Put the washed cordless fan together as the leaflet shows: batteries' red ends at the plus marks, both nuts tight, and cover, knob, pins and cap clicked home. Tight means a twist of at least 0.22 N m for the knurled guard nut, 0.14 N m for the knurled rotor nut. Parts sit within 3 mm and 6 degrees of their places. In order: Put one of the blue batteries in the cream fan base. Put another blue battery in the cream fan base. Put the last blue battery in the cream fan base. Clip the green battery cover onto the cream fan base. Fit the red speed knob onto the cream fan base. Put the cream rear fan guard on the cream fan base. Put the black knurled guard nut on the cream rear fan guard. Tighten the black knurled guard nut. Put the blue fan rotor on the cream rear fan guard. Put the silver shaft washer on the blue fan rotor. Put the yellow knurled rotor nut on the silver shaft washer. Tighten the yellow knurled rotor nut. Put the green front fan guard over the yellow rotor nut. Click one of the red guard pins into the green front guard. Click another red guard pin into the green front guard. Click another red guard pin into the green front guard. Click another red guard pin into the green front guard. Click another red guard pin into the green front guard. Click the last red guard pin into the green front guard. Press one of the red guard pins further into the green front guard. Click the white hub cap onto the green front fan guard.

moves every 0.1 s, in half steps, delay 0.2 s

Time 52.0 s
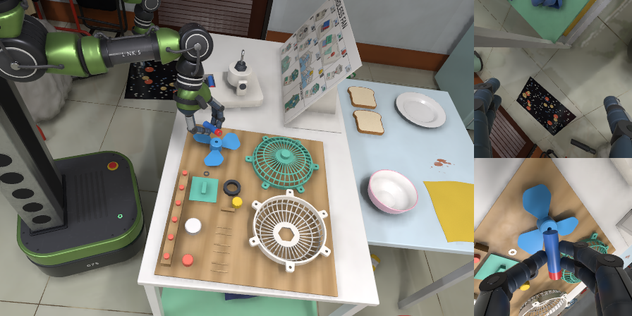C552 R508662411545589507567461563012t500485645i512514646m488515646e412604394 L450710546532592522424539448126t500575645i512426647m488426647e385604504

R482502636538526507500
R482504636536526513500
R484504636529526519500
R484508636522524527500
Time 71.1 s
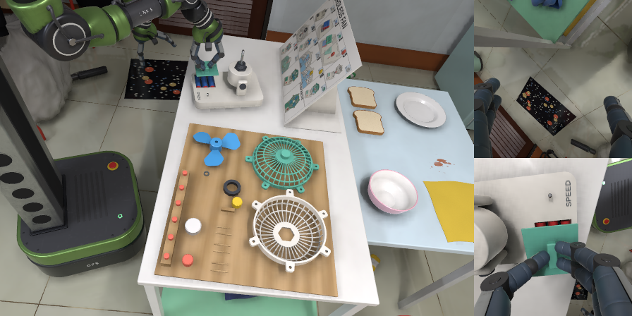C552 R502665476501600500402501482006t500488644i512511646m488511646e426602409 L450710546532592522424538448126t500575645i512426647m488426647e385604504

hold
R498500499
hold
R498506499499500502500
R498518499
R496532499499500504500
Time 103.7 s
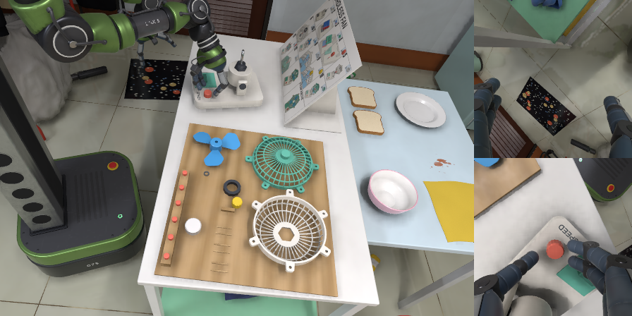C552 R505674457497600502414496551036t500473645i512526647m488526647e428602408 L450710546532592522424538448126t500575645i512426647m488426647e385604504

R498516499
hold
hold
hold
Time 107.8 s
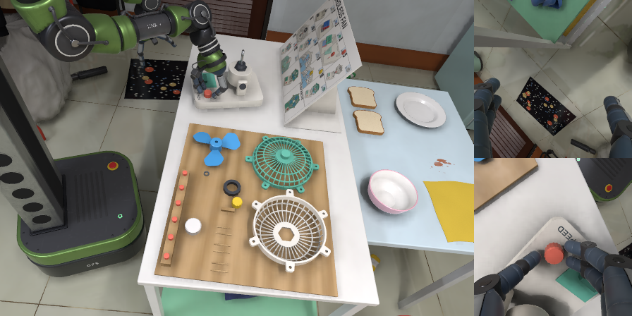C552 R505676457496600503414495550030t500476645i512523646m488523647e428602408 L450710546532592522424538448126t500575645i512426647m488426647e385604504

R507456479500504500500
R517454457500506500500
R529456434499510497500
R541460413499512497500
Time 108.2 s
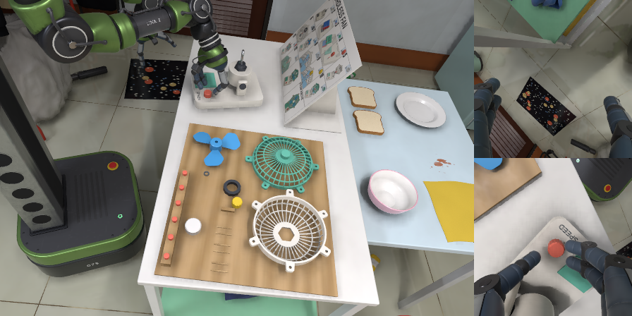C552 R506669454496600503415495552031t500476645i512523646m488523647e427602407 L450710546532592522424539448126t500575645i512426647m488426647e385604504

R549466396497516497500
R554472388495520496500
R556476382496522494500
R556480382496524494500
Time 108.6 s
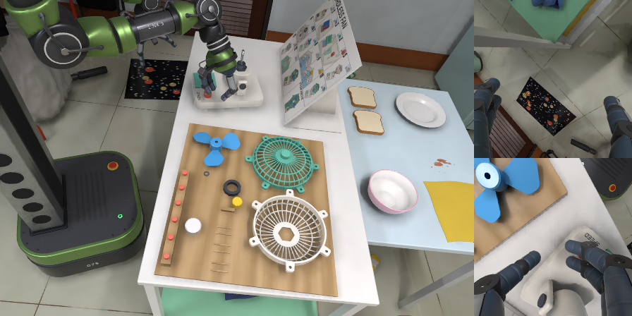C552 R514663438498600502420497559031t500476645i512523646m488524647e427603403 L450710546532592522424539448126t500575645i512426647m488426647e385604504

R556482382494524494500
R556486382494526494500
R557488380494526494500
R557492380494526494500
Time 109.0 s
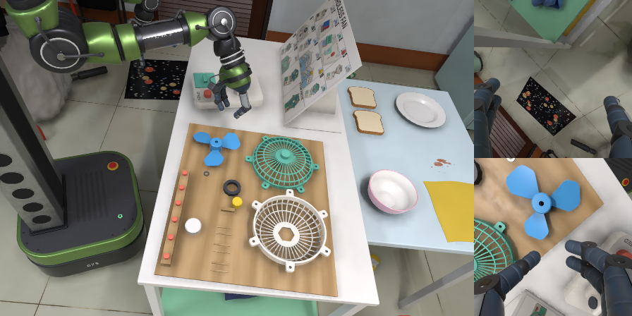C552 R524660418501600500429501570031t500476645i512523646m488524647e430602400 L450710546532592522424539448126t500575645i512426647m488426647e385604504

R559494381493526495500
R556498382493524495500
R558498383493524495500
R556502382493522495500
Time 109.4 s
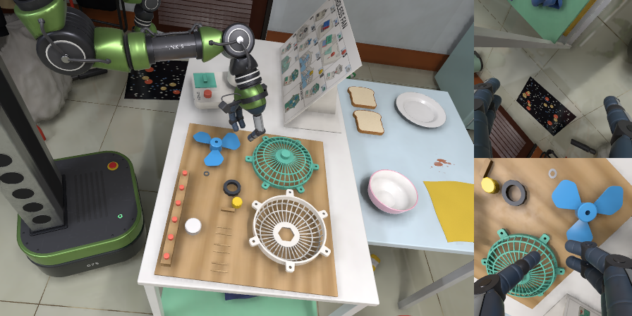C552 R534660398503600496441505580031t500476645i512523646m488524647e437601398 L450710546532592522424539448126t500575645i512426647m488426647e385604504

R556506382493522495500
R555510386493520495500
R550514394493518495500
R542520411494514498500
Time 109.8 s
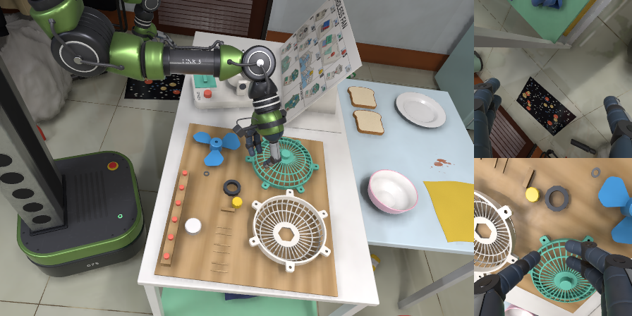C552 R544661377504600492452509587031t500476645i512523646m488524647e447598394 L450710546532592522424539448126t500575645i512426647m488426647e385604504

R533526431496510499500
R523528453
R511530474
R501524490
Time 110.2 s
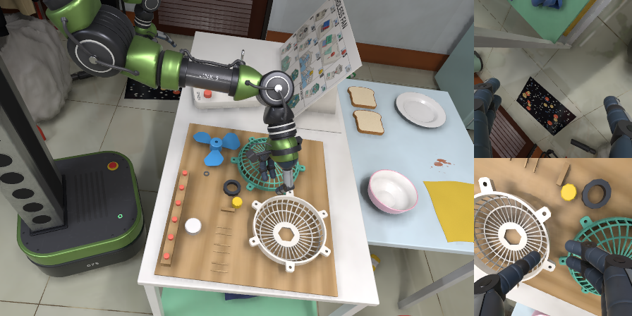C552 R550665364504599490458511590031t500476645i512523646m488524647e456593391 L450710546532592522424539448126t500575645i512426647m488426647e385604504

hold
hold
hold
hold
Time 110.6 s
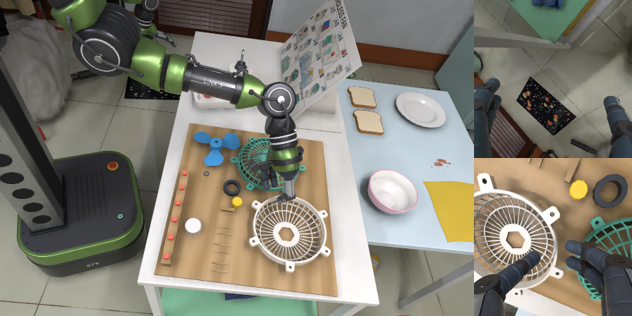C552 R551669363505599490458511590031t500476645i512523646m488524647e457593390 L450710546532592522424539448126t500575645i512426647m488426647e385604504

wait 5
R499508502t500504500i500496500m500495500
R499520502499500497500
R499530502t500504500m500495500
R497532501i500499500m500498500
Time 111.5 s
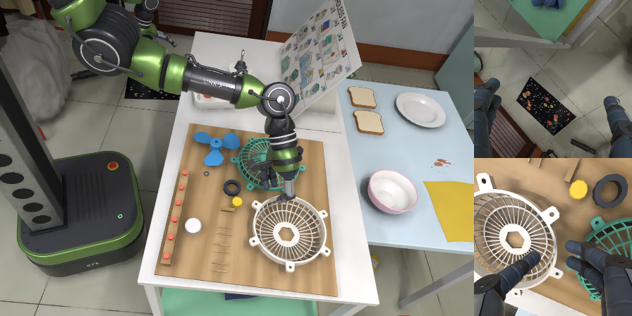C552 R551669363505599490458511590027t500477645i512522646m488521647e458592390 L450710546532592522424539448126t500575645i512426647m488426647e385604504

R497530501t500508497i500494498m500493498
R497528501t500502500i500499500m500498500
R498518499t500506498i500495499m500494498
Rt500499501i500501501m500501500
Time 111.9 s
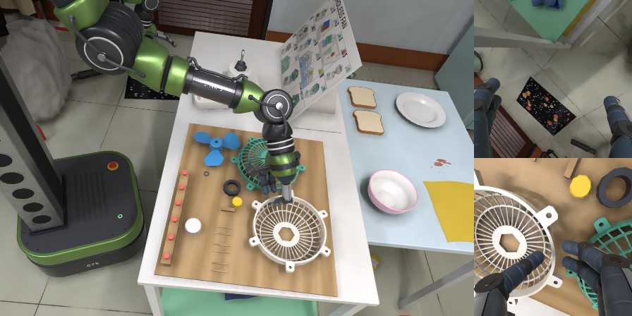C552 R551675363506599489458512590016t500483644i512517645m488516646e460591390 L450710546532592522424539448126t500575645i512426647m488426647e385604504

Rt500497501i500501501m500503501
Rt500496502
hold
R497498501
